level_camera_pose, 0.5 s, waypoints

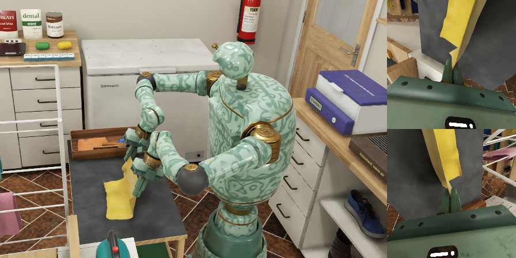R -178 1014 1482, -44 90 -8, -86 -44 -26, 2. L -119 1016 1271, -36 89 -29, 86 44 25, 2. Base. Camera 1132, 4 50 87, 100 -8 0
R456754621456590492414456474002 L470754568464589471586544525002 B500500500

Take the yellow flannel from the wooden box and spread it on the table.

R471768625452587488416451475000 L486768572457587476584548525000
